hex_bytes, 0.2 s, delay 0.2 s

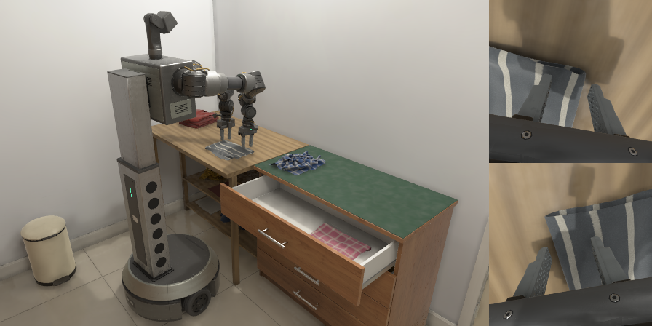R 1 850 2123, -6 100 -5, -72 -7 -68, 50. L -132 853 2261, -5 100 -4, 72 6 69, 46. Base. Camera 1670, -1 41 91, 100 2 0

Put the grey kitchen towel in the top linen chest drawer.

8087F97FE8008008008BD80080080080080080095D800800800
